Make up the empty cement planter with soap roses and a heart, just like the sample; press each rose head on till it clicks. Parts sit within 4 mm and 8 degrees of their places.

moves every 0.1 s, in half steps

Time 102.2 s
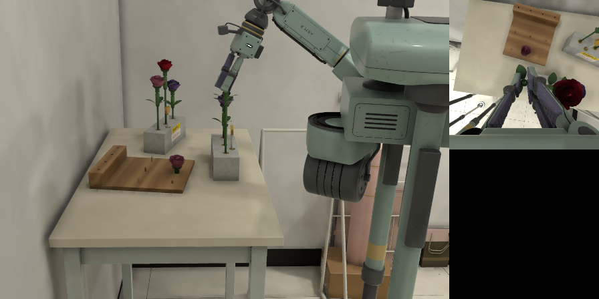C519 R503566583458590491480500598012e597564562

R500520500
R498516501
R500518500
R500520500
R502530499
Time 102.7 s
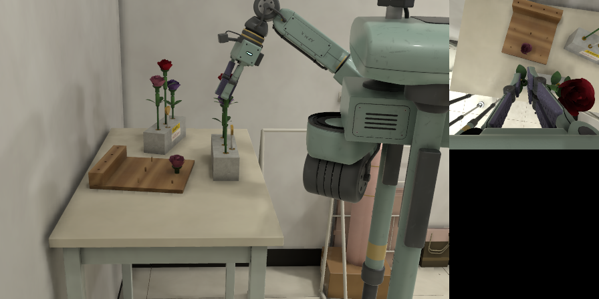C519 R503571583458590491480500598012e599567562

R501538497
R502546496
R502544496
R502536496
R501526497
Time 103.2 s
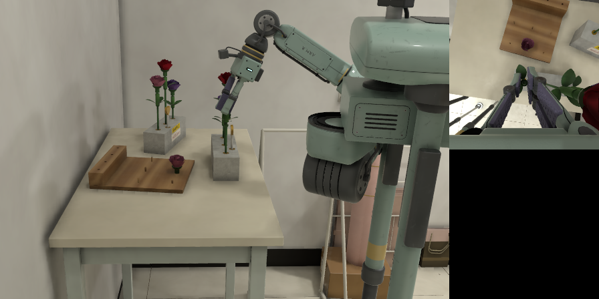C519 R504582582458590491480500598012e602574562

hold
R500506500
R500502500
hold
R500502500500500500511
hold
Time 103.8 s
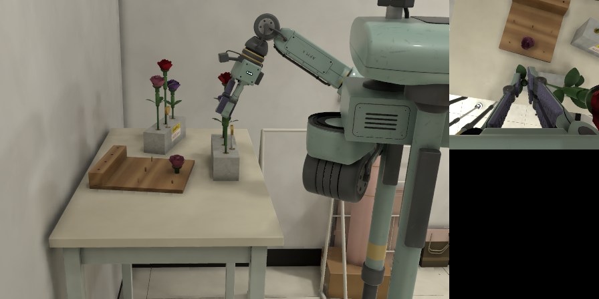C519 R504583582458590492480500598015e602575562

hold
hold
R500498500
R503488501
R503474501
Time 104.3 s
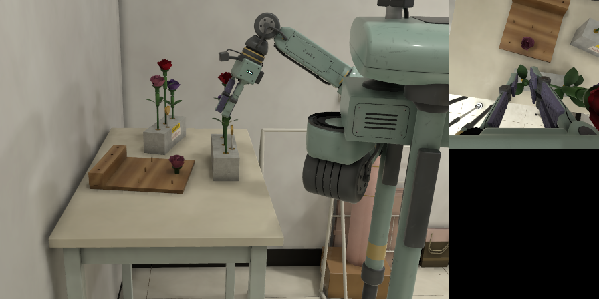C519 R504582582458590491480500598023e602575562

R499460498500502500500
R488454496500506500500
R463470491500514500500
R439500488500524500500
R431534491500530500500
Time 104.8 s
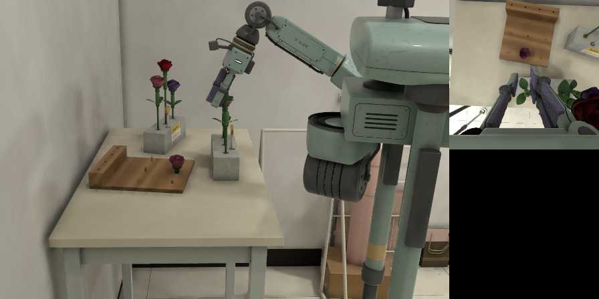C519 R495576580457590497493500600023e597567563

R433558494501534502538
R440572497501536502500
R445576496501536502500
R447576497500536500500
R447578497500536500500
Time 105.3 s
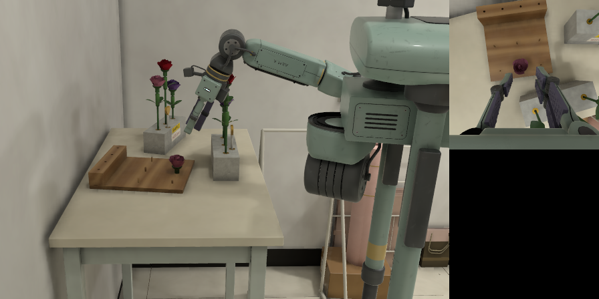C519 R480595579459591511525500597048e592567565

R450574497501534502500
R453568498501532502500
R466550499500524500500
R479532497500516500500
R492514498
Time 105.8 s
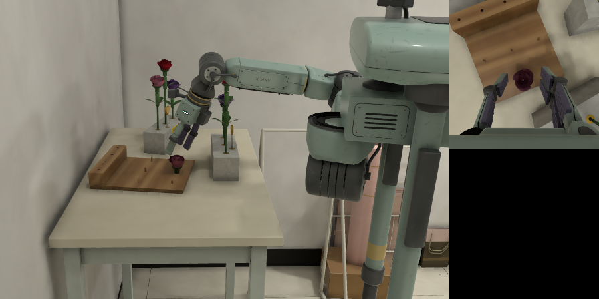C519 R470608578462590520546500589061e583566568

hold
hold
hold
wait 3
R500512500
R500526500
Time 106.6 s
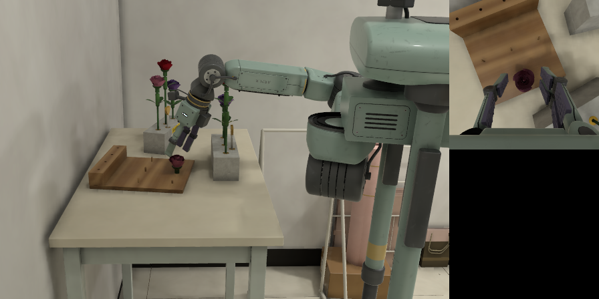C519 R470610578462590520546500589061e583566568

R497540499
R494546502
R494544502
R497534502
R498516501
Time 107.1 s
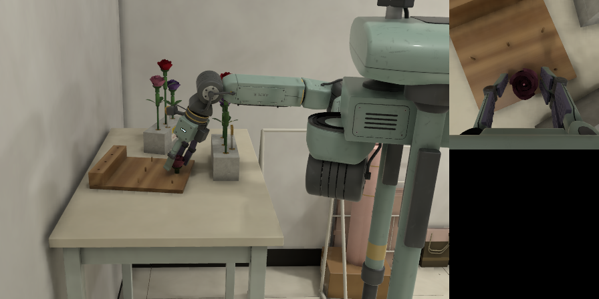C519 R469620578462590520546500589061e583571569

hold
R500500500
R500500500500500500472
hold
hold
hold
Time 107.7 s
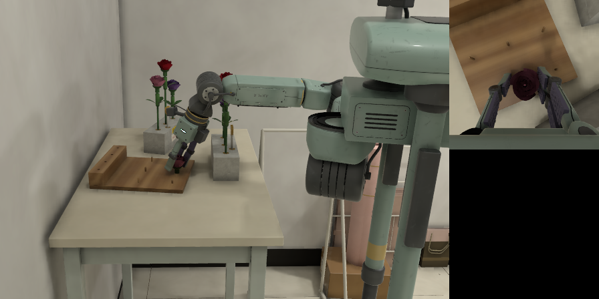C519 R469620578462590520546500589048e583571569

hold
hold
hold
hold
hold
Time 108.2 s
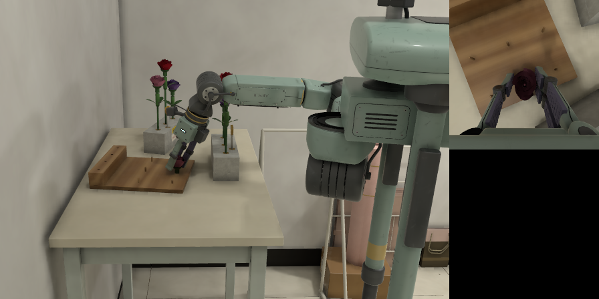C519 R469620578462590520546500589038e583571569

hold
hold
R500486500500500500494
R500468500
R502444499500502500500
R506430494500504500500
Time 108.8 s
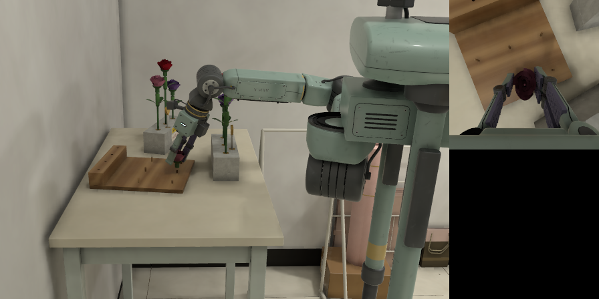C519 R469614578462590520546500589037e583568569

R522420478500514500500
R539422464500526500500
R550426457500534500500
R558428457497536499500e523466480
R563426468497538499500e524474482
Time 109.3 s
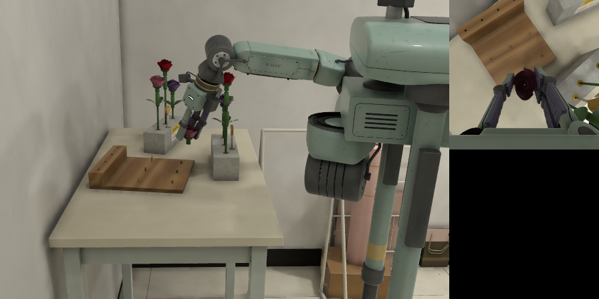C519 R480594570467590528565500576037e588556563

R567426484499540498500e525468476
R570424501499540498500e521480481
R570426515500540500500e520492487
R569430524500538500500e517494489
R565434522499536498500e512494492
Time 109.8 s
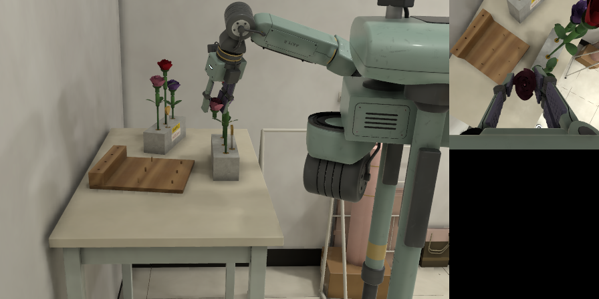C519 R497574570478590537587501550037e594552559

R552448516499528498500e502500499
R532470512502518499500
R514486507
hold
hold
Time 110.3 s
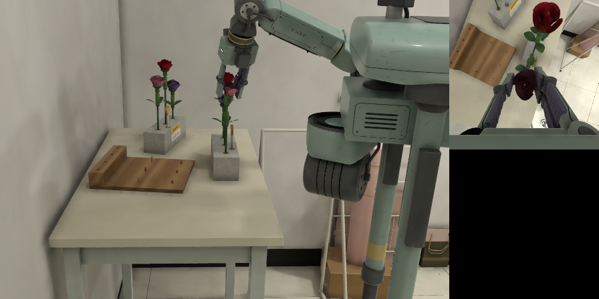C519 R505566573484590540593500537037e595551558

hold
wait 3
R500502507
R499502517
R498502533
R497502543
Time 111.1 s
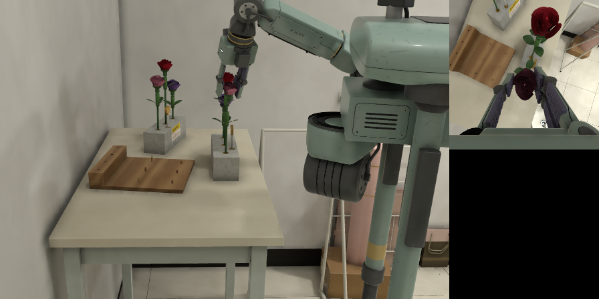C519 R505567576484590540593500537037e595552558

R496504544
R496504537500500500500
R497510521
R499518506
R500518500
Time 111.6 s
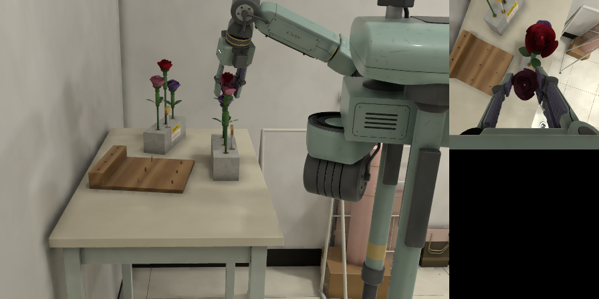C519 R504569584484590540593500537041e595554560

R500516500
R500514500
R500514500
R500510500
R500508500
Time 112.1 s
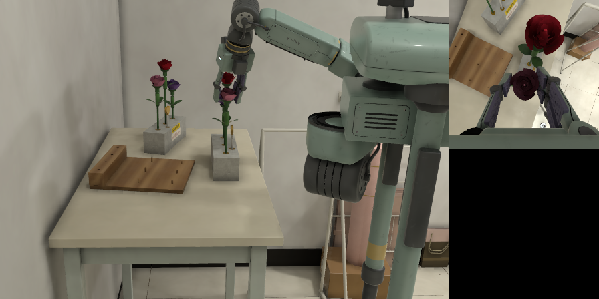C519 R504573584484590540593500537046e596556560

hold
hold
hold
R499502496
R499508491
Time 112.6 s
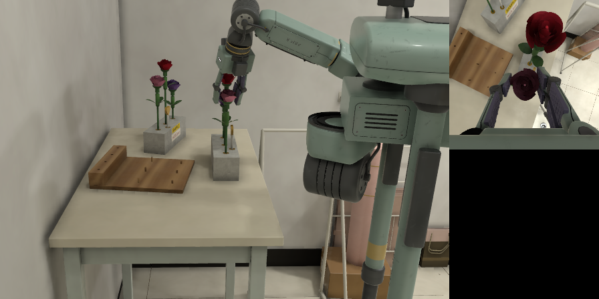C519 R504574583484590540593500537047e596556560

R500514493
R501520497499500498500e507496496
R500522500e511488491
R500526500e512490489
R498528501
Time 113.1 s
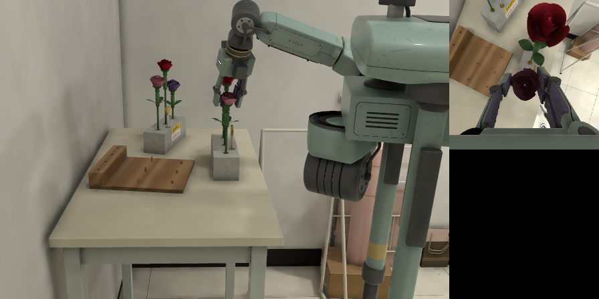C519 R504575582484590541593500537047e597554558

hold
hold
R501518504498500497500
R501510504
R502500506499500496500
R502494506
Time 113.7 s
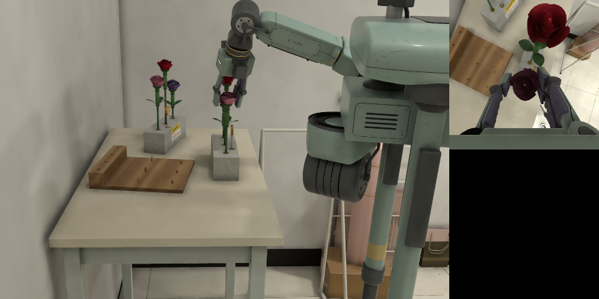C519 R504575583485590541593499537047e598553558

R502492503
hold
hold
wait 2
R502502503
R502504503500500500500
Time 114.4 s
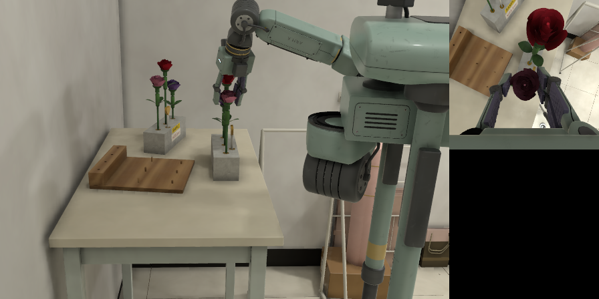C519 R504574583485590540593499537047e597553558

R502506503
R501506502
hold
R500502500502502499507
hold
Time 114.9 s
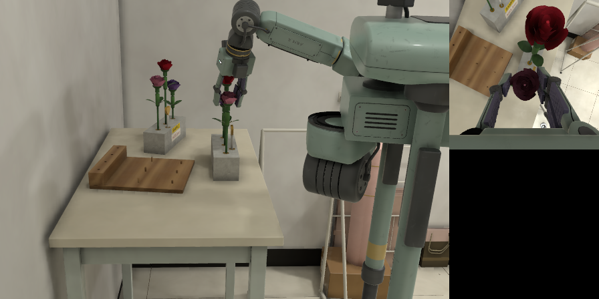C519 R504575583484590540593500536047e598554558

R501502502502500499510
hold
R500500500
hold
hold
hold
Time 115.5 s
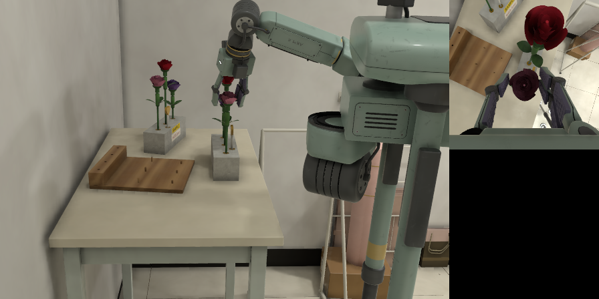C519 R504575583485590541593500536057e598553558

hold
R500500500500500500496
hold
hold
R500500500500500500513
hold
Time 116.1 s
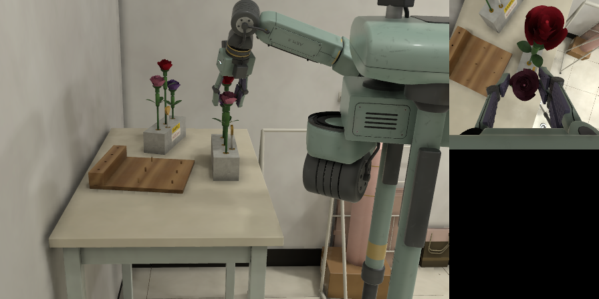C519 R504575583485590541593500536056e598553558

hold
hold
hold
hold
R501490497
R502474496
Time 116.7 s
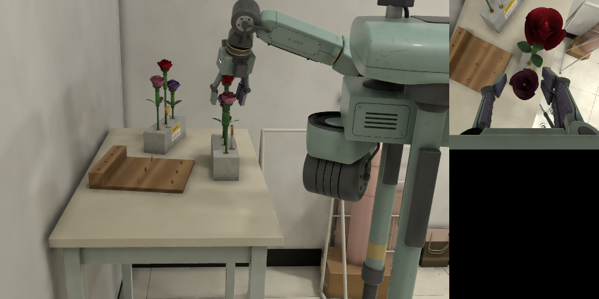C519 R504574583485590541593500536066e598553558

R503450493e485490503
R503432493500498500500e475494509
R507432496500494500500e478496507
R514442503500488500500e487502506
R519454511500478500500e506502498
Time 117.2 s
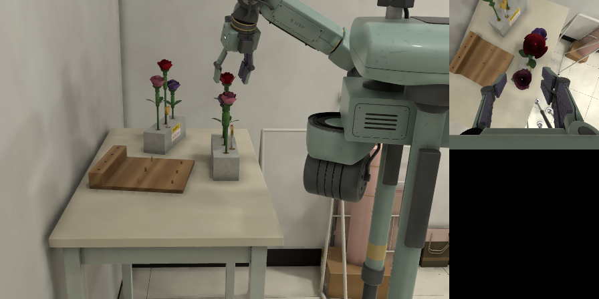C519 R507558583482590539590500543066e594552559

R523464516499472498500e517502493
R527466518499468498500e524500489
R527466518500468500500e522502490
R526466517498468501500e521498488
R523472516498472501500e513498491
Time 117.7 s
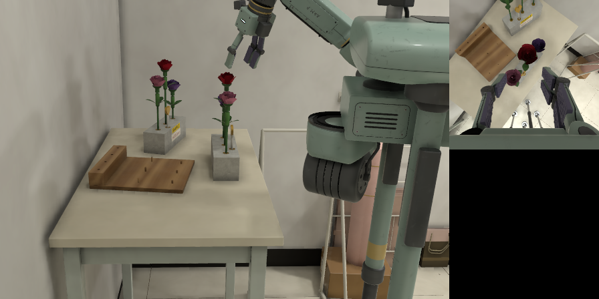C519 R513549587471591531575500567066e599552556

R518478512500478500500
R511488505500486500500
R504494502
R501498502
hold
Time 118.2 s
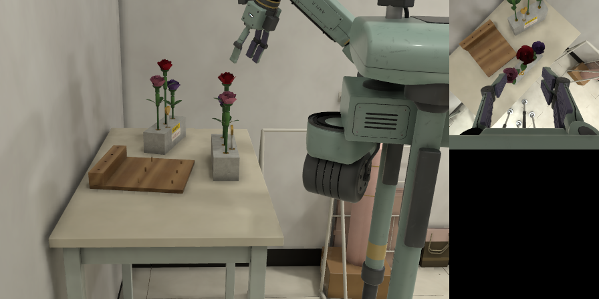C519 R515546588469591529569501573066e600552556

hold
hold
hold
hold
hold
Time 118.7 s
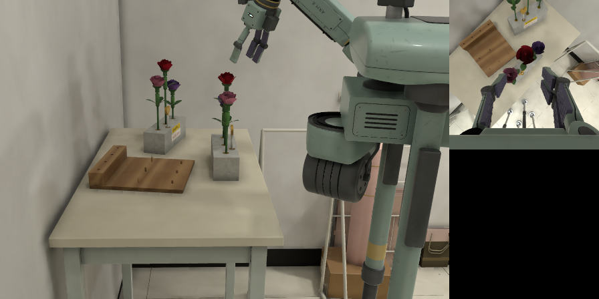C519 R515546588469591529569501573066e600552556

done
